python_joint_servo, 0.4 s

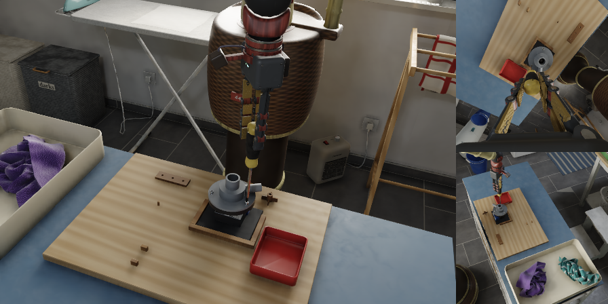R joints -20 20 32 78 0 51 -112, 618 214 286, -1 0 -100, -75 -66 1, 31. Torso joints 414. Camera 1292 458 759, -74 -33 -59, -44 90 4
arm.servo_j([-0.347, 0.347, 0.565, 1.353, 0.002, 0.883, -1.952])
arm.gripper.move(0.031)
torso.move(0.414)

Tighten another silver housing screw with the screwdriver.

arm.servo_j([-0.339, 0.364, 0.561, 1.342, 0.010, 0.875, -1.039])
arm.gripper.move(0.000)
